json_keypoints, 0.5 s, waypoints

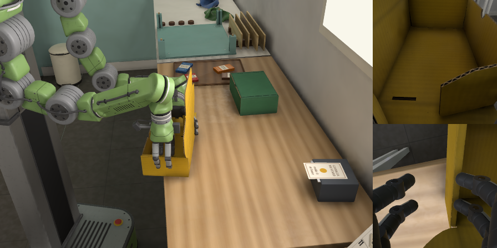R 513 -193 957, 0 2 -100, -11 99 2, 46, tips 18 -30 146, 18 32 146, -18 32 146, -18 -30 146. L 483 45 902, 11 -96 -26, -99 -11 -1, 126, tips 18 85 138, 18 -86 138, -18 -84 139, -18 85 138. Base. Camera 790 -1115 1711, -18 82 -55, 98 19 -3
{"right": {"points": [512.2, -194.8, 1076.8, 516.2, -225.8, 956.3, 508.8, -159.8, 957.4], "thumb": [18.4, -30.3, 146.2], "index": [18.4, 32.1, 145.7], "middle": [-18.4, 31.9, 146.0], "ring": [-18.4, -30.4, 146.4]}, "left": {"points": [469.8, 160.4, 933.3, 410.7, 37.0, 901.3, 555.9, 53.7, 902.4], "thumb": [18.4, 84.9, 137.7], "index": [18.4, -86.2, 137.8], "middle": [-18.4, -83.7, 139.0], "ring": [-18.4, 84.8, 138.5]}, "base": [0.0, 0.0, 0.000]}

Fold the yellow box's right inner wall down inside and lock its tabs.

{"right": {"points": [507.8, -183.7, 1091.0, 511.9, -224.0, 971.1, 503.2, -143.9, 970.9], "thumb": [18.4, -38.3, 146.2], "index": [18.4, 39.0, 148.0], "middle": [-18.4, 38.8, 147.0], "ring": [-18.4, -38.4, 146.4]}, "left": {"points": [471.9, 160.4, 932.8, 412.5, 37.3, 900.3, 557.7, 53.6, 901.5], "thumb": [18.4, 78.4, 141.1], "index": [18.4, -71.5, 144.7], "middle": [-18.4, -63.9, 146.1], "ring": [-18.4, 61.8, 147.5]}, "base": [0.1, -0.1, 0.000]}
